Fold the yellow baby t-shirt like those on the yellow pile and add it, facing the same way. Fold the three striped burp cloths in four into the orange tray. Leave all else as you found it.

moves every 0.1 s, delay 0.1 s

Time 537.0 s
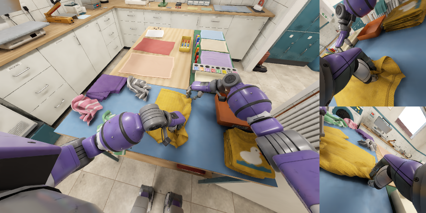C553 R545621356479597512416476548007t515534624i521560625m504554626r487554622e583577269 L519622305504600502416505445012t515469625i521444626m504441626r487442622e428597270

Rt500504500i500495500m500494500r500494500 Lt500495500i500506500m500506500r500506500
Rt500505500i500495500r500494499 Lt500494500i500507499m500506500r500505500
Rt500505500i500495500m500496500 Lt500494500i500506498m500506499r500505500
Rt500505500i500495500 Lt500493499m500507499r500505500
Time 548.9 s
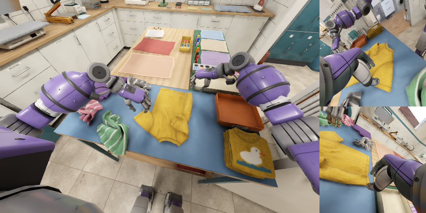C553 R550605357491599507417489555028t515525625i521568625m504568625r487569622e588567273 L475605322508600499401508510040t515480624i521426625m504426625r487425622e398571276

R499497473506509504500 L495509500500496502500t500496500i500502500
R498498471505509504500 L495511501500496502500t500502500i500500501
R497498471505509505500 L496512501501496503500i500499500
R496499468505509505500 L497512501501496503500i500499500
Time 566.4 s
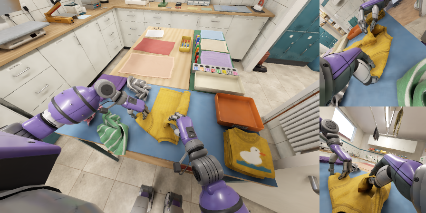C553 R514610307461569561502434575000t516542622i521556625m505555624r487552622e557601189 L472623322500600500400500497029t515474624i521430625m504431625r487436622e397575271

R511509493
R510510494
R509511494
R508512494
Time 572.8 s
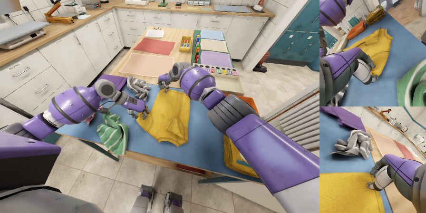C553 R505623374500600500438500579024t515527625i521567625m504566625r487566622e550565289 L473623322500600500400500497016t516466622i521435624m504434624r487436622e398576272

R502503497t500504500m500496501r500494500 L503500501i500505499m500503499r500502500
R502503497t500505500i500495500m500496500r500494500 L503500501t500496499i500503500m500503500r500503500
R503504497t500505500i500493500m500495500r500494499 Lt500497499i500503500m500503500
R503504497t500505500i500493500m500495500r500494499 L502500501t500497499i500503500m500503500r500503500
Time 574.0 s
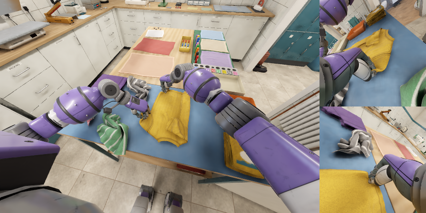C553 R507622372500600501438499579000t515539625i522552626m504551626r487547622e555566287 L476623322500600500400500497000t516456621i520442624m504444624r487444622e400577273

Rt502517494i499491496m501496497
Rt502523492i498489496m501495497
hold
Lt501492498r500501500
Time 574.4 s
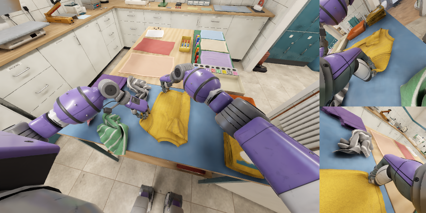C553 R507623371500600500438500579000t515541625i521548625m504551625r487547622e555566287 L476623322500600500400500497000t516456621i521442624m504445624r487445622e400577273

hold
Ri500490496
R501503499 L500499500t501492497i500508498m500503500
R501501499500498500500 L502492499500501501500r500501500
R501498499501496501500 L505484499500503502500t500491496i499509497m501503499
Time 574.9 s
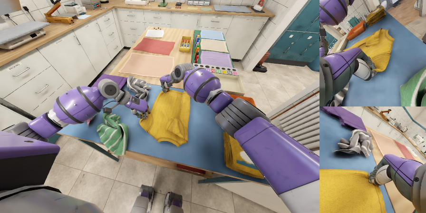C553 R507622371500600501437500578000t514541625i521549625m504551626r487547622e555566287 L476622322499600500400499497000t517456622i521442625m504446624r487446622e400576273

R501496499501495502500 L507480499501504503500i499509497m501503499r500502500
R502494500502496502500 L509480498500504503500
R501494499502496502500 L510481497500503502500
R502494499502495502500 L512482496500503502500
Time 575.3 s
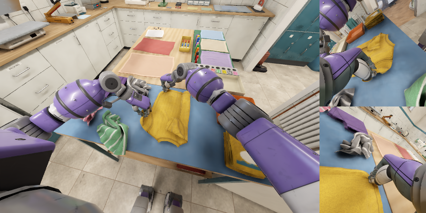C553 R507620371497600503432496574000t514541625i521549625m504551626r487547622e558567286 L479613321496600500400496502000t516456622i521442625m504446625r487448622e402575278

R503495499501495502500 L513485496500503502500
R503495499501496502500 L514486496500504502500
R503495499501496502500 L515486496500504502500
R504496499502496501500 L516487496500503503500
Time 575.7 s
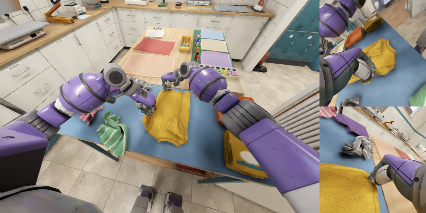C553 R509618371494600505428492569000t514542625i521549625m504551626r487547622e560567286 L485607319492600501401492508000t516456622i521442625m504446625r487448622e407575283

R505496498502496501500 L518489495500503503500
R506497498501495502500 L519491495500504502500
R506497499501495502500 L519493495500504502500
R506498499502496502500 L519494495500503502500
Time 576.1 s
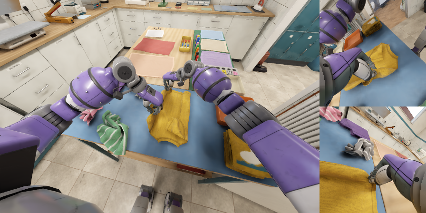C553 R511616370491599507424489564000t514542625i521549625m504552626r487547622e562567285 L492603317489599502401489513000t516456622i521442625m504446625r487448622e414576289

R506499498502496502500 L520496494500503502500
R507500498502496502500 L521498494500504502500
R507500498502496502500 L520500495501504503500
R506501498502497503500 L518501495501503504500
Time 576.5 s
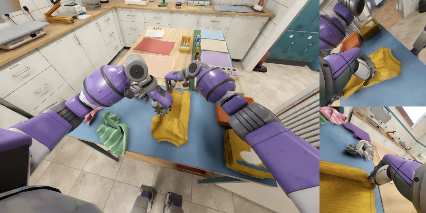C553 R513616370489599509421485559000t514542625i521549625m504552626r487547622e564568284 L500601315486599503403486517000t516456622i521442625m504446625r487448622e420576293

R506501498502498504500 L518502495501502504500
R506501498502498503500 L517503495501503504500
R506501498502498503500 L517505495501503504500
R505502499502498503500 L515505496501503503500
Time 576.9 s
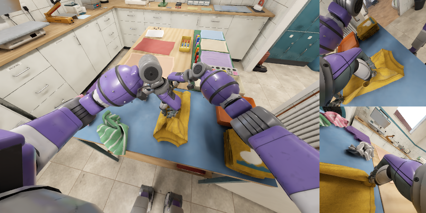C553 R516616369483598512419479555000t514542625i521549625m504552626r487547622e567570282 L508603313479598505405478522000t516456622i521442625m504446624r487448622e431577297

L509503497
R501501500500500501500
L500500500500500500500
hold
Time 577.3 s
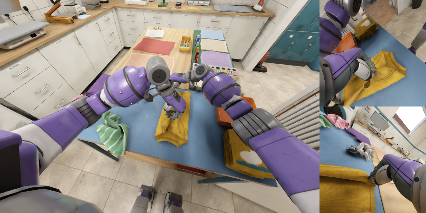C553 R516617369481597513419477555000t514542625i521549625m504552626r487547622e567571282 L510603313478597506405477523000t516456622i521442625m504446624r487448622e434577298

hold
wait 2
R502500499501499501500 L507503498500501502500
R504501499502499502500 L514505496501502503500
R507503499502498503500 L518506495501502503500
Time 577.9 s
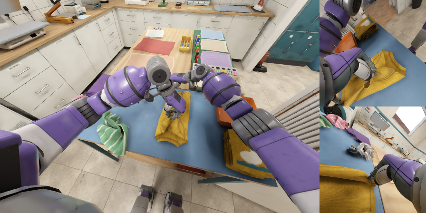C553 R517617368480597513419476554000t514542625i521549625m504552626r487547622e568572281 L512604312476597506406475524000t516456622i521442625m504446624r487448622e437577299

R506503499502498503500 L517507496501502503500
R505503498502498503500 L515509496501503504500
R504503498502498503500 L514510496501503503500
R505503499502499503500 L514511495501502503500
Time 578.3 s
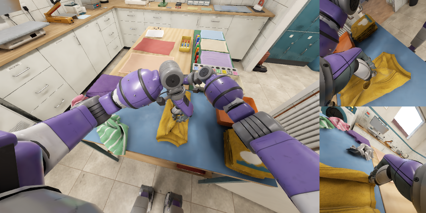C553 R519617368476596515419471551000t514542625i521549625m504552626r487547622e569573280 L518607311472596508408471526000t516456622i521442625m504446624r487448622e443577300

R505503499501499503500 L514512496501502503500
R505504499501498503500 L512512496501503503500
R504504499502498503500 L511514497501503503500
R503505499502498503500 L509515497501502503500
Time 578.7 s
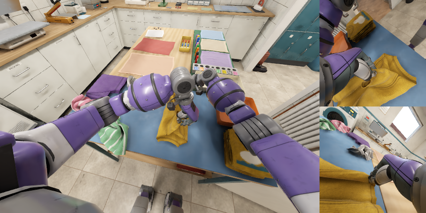C553 R521619368471594517419466548000t514542625i521549625m504552626r487547622e569574279 L524613309467594511411466530000t517456622i521442625m504446624r487448622e451578300

R503504499502499502500 L508515497501502503500
R501503499501499501500 L505509498
R501501500
L500500500
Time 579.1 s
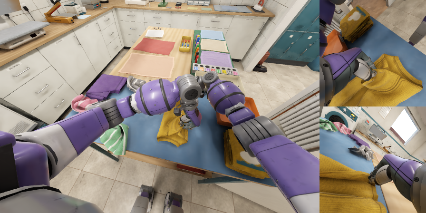C553 R522620367468593518419463546000t514542625i521549625m504552626r487547622e568575278 L527617308464593513413462531000t517456622i521442625m504446624r487448622e454579299

hold
hold
L500500500
hold
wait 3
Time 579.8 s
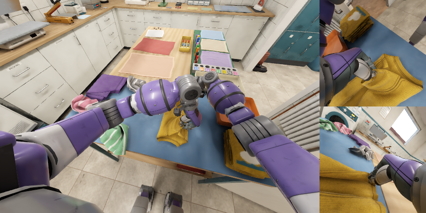C553 R522620367468593518419463546000t514542625i521549625m504552626r487547622e568575278 L527617308465593513413463531000t517456622i521442625m504446624r487448622e454579299

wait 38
L497501501
L494502501
L493502501
L493502502
L493502502
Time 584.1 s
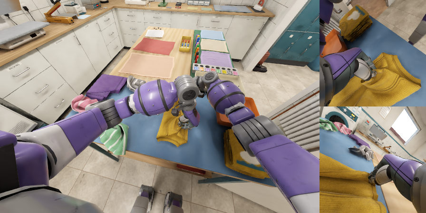C553 R522620367468593518419463546000t514542625i521549625m504552626r487547622e568575278 L525618308465593513413463531000t517456622i521442625m504446624r487448622e451579299

L494502501
L496501501
hold
hold
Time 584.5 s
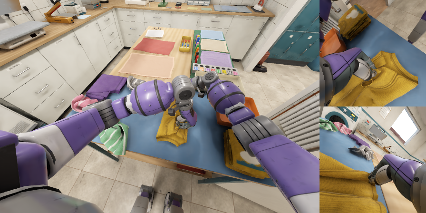C553 R522620367468593518419463546000t514542625i521549625m504552626r487547622e568575278 L522619309465593513413463531000t517456622i521442625m504446624r487448622e449580299

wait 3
R501500500t503518493i499491496m500494497r500501500 L501500500t500491497r500499500
R502499501t502507496i500503500m500501498r500508501 L502499499t499500500i500502499m500496500r500494500
R504498501t501491499i500513501m500512500r500514501 L503498499t499513502i500493500m500488501r500490500
R505497501t501482500i501518501m500518500r500521500 L504498499t498520502i500488500m500485501r501486500
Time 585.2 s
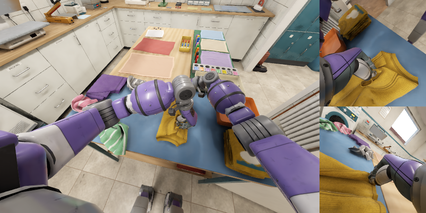C553 R523620368468593518419463546000t515542623i521553626m504555625r487554622e569574279 L523618309465593513413463531002t516458622i521442625m504442625r487443622e450580299

R505496500t500480501i500518500m500516500 L505496499t499520502i500487501m500488501r501491499
R505494500t500487501m500509500r500510499 L505494499t500511501i500493500r500490500
R505490499499502499500t500495500i500505499 L502490500500496497500t500504500
R505486497499505498500t500499500i500501500 L498486501500491494500
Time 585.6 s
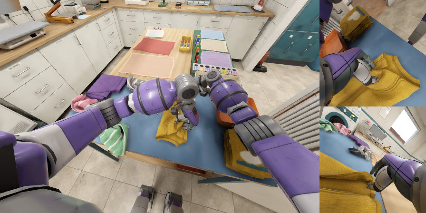C553 R525617368469593518420464547032t515523625i521570625m504571625r487570622e571574278 L525616308466593512412464530032t515477624i521430625m504430626r488430622e451579299

R507484494498506498500 L493484501500489493500
R510483491498506498500 L489483502500489493500
R513483488498506498500e526498487 L484484503500489493500
R514485485498505498500 L480487503500489493500
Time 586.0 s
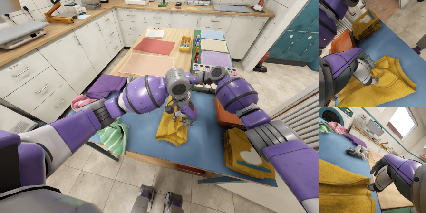C553 R528611365473594519423467554033t515523624i521570626m504571625r487570622e577575275 L522609309473596508405473516032t515477624i521430625m504430626r487429622e445580298

R516486482498505498500 L477488503500489493500
R517488480497506498500 L474489504500489493500
R519489479497506498500 L473491504500489493500
R519490478498505498500 L473493504500489493500
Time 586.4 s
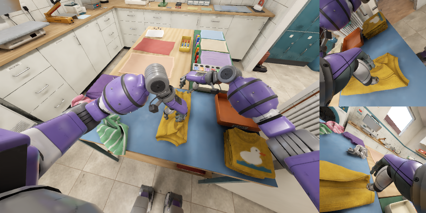C553 R537605356478596517427472563033t515523624i521570626m504571625r487570622e591574265 L510604310484599504401484498032t515477624i521430625m504430626r487429622e429581293

R519491478498505498500 L472494505500489494500
R519492478498505498500 L471494505500489494500
R519494478497506497500 L472495505501489493500
R519494478497506497500 L472496504501489493500
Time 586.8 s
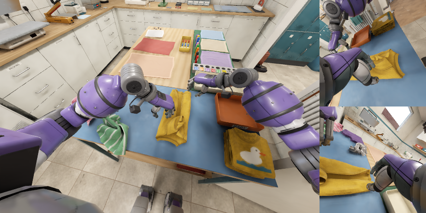C553 R544602347482597517431476568033t515523624i521570626m504571625r487570622e598573259 L500602312493600503402493484032t515477624i521430625m504430626r487429622e418580288

R518495479498505498500 L474496504500489493500
R517495480498505498500 L475497504500489493500
R516497481497506498500 L476498504500489493500
R515497483498505498500 L477498503500490493500
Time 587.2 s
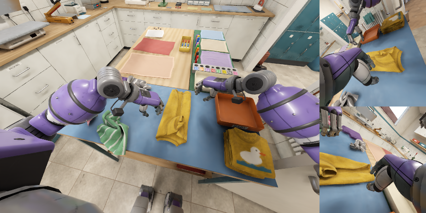C553 R553599338488598514437481575033t515523624i521570626m504571625r487570622e607570248 L489600314504600503406505466032t515477624i521430625m504430626r487429622e400576275

R513498484499503498500 L480498503500493496500
R511498487499501499500 L485499502
R507499493 L492500502
L497500501
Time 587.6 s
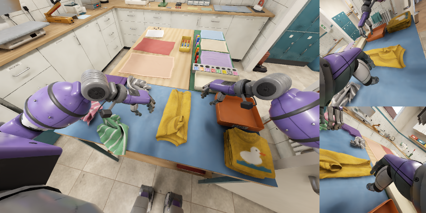C553 R557599332490599514439483577033t515523624i521570626m504571625r487570622e610568243 L482599315508600504409508460032t515477624i521430625m504430626r487429622e394572270

R500500500
hold
R500500501 L501500500500501500500
R499500505500498500500 L506501499500505502500
R497499510500496500500 L512501499499508505500
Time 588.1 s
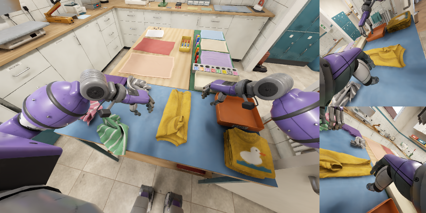C553 R557598333490599513439483577033t515523624i521570626m504571625r487570622e610567244 L482599315507600504408508462032t515477624i521430625m504430626r487429622e394572271

R496499513499495499500 L517501500499510506500
R495499514499495499500 L519501500499510506500
R494499516500495499500 L521502499500510506500
R493499516500496499500 L522503499500510506500
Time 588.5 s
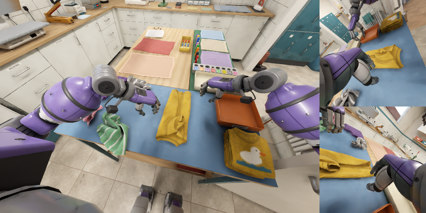C553 R556598337490599512434484573033t515523624i521570626m504571625r487570622e607568249 L488600314500600502404500474032t515477624i521430625m504430626r487429622e402575278

R492499517499496499500 L523504498499510505500
R491500517499495500500 L523505499499510505500
R489500518500495500500 L524506499500510506500
R489501518500495499500 L523508499500510506500
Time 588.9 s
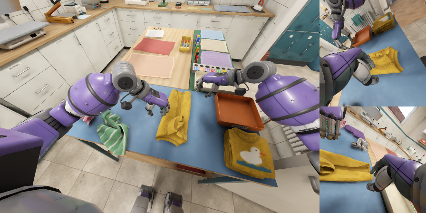C553 R552598344490599510429486568033t515523624i521570626m504571625r487570622e602568257 L498602314492600501401492488032t515477624i521430625m504430626r487429622e414578287

R487501518500495499500 L523510498499510506500
R486501518500495499500 L522511498499510506500
R485502517499496499500 L519513498500510505500
R484503517499495499500 L517515498500510505500
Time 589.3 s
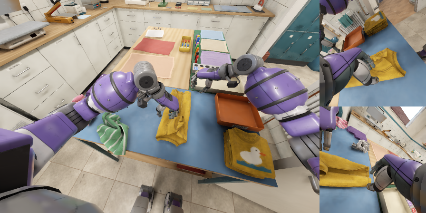C553 R546598353490599509423487562033t515523624i521570626m504571625r487570622e594567268 L508606313482598503402482505032t515477624i521430625m504430626r487429622e429579294

R483504516500495499500 L513516499499510505500
R483505515500496499500 L510515499499509505500
R483506513500496499500 L507514499500506504500
R482507513500495499500 L506513499
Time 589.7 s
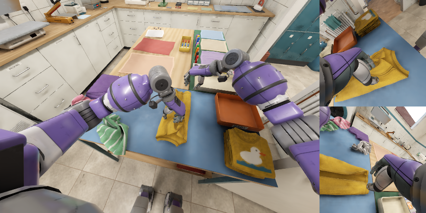C553 R539600359491599507419489557033t515523624i521570626m504571625r487570622e585565276 L513613313475597505405474519032t515477624i521430625m504430626r487429622e436580296

R482508512500495499500 L506508499500501500500
R483509510500495499500 L507503498
R485510509500495499500 L509499498
R486512508499495500500 L509499498
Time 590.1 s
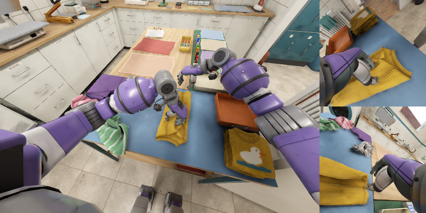C553 R533603364491599506415490552033t515523624i521570626m504571625r487570622e579564281 L515616312474596505406474520032t515477624i521430625m504430626r487429622e438580296

R487512507499496500500 L509499498
R488513505500496499500 L509500498
R491514503500496499500 L510501498
R494514502500497499500 L511501497
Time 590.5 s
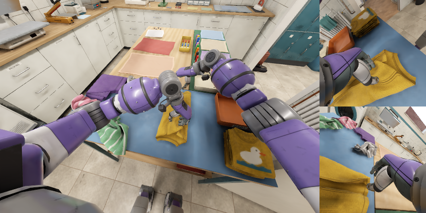C553 R526609366492600504411491545033t515523624i521570626m504571625r487570622e569563285 L520615312474596505406474520032t515477624i521430625m504430626r487429622e442581297

R496513502 L511502497
R498512501 L511502497
R499510500500500500500 L511502497
R500508500 L512502497
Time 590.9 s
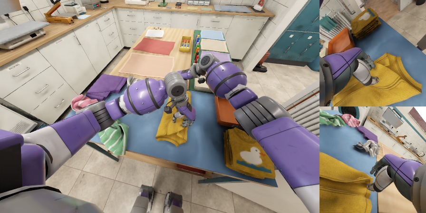C553 R525614367492600504410492543033t515523624i521570626m504571625r487570622e566564286 L524616311474596505406474520032t515477624i521430625m504430626r487429622e445581297

R501507500 L512502497
R500507500 L510501497
R500507500 L505494498500497498500
R500507500 L499486500500494496500
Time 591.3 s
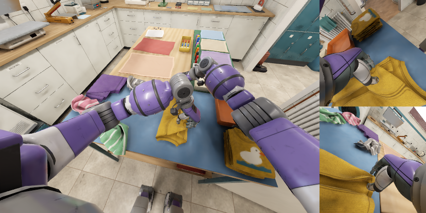C553 R525618367492600504410491543033t515523624i521570626m504571625r487570622e565565286 L529617309474597505406474520032t515477624i521430625m504430626r487429622e450581297

L491482501500493495500
L485483501500494495500
L479484502500494495500
L476486503500494495500
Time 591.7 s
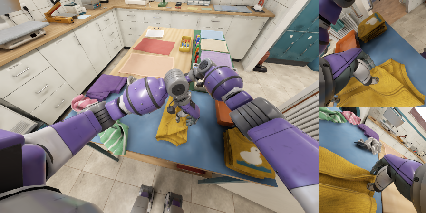C553 R525619367492600504410491543033t515523624i521570626m504571625r487570622e564565286 L525609309481598503402481510032t515477624i521430625m504430626r487429622e442581296

L473489503500493495500
L471491503499493495500
L469493503499494495500
L468494503500494495500
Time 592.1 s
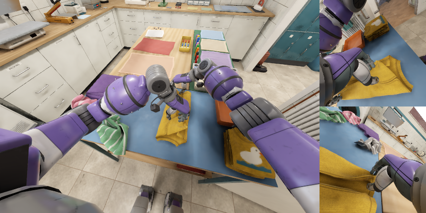C553 R525619367492600504410491543033t515523624i521570626m504571625r487570622e564565286 L513605311489599501401489501032t515477624i521430625m504430626r487429622e428581292

L470495503500494496500
L471496503499494496500
L472497504499493495500
L475498503500493495500
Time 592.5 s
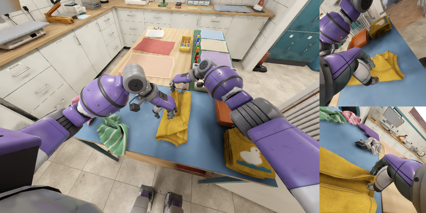C553 R525619367492600504410491543033t515523624i521570626m504571625r487570622e564565286 L501603312496600500400496492032t515477624i521430625m504430626r487429622e413579285

L478498502
L482499502500498499500e484496489
L490499502
hold
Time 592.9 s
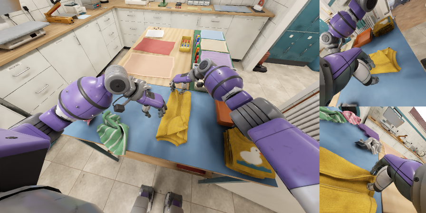C553 R525619367492600504410491543033t515523624i521570626m504571625r487570622e564565286 L492602313500600500401500486032t515477624i521430625m504430626r487429622e406577280

hold
L500500500
Rt500503500i500496500m500497500r501497500
Rt500506500i500494500m500495500r501495500
Ri500494500m500495500r500495500
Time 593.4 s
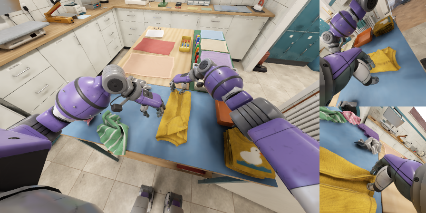C553 R525619367492600504410492543029t515524624i521568626m504569625r487569622e564565286 L492602313500600500401500486032t515477624i521430625m504430626r487429622e406577280

Rt500505500i500494500m500495500r500495500
Rt500504500i500494500m500495500r500495500
Rt500504500i500494500m500495500r500495500
Rt500504500i500493500m500495500r500495500
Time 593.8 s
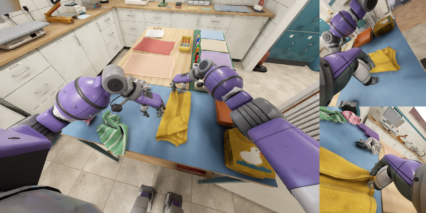C553 R525619367492600504410492543016t515531624i521561626m504563625r488562622e564565286 L492602313499600500401499486032t515477624i521430625m504430626r487429622e406577280

Rt500505500i500493500m500495500r500495500
Rt500505500i500493500m500495500r500495500
Rt500505500i500493499m500495500r500495500
Rt500505500i500493498m500495500r500495500
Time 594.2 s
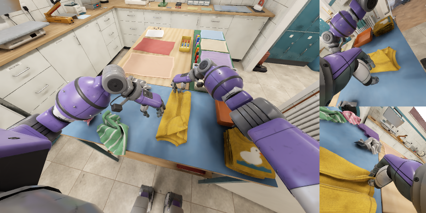C553 R525619367492600504410492543004t515536625i521553626m504557626r488556622e564565286 L492602313499600500401499486032t515477624i521430625m504430626r487429622e406577280

Rt500505500m500494500r500495500
Rt500507500m500494500r500495500
Rt500508499m500494500r500495500
Rt501508498m500498499r500496500
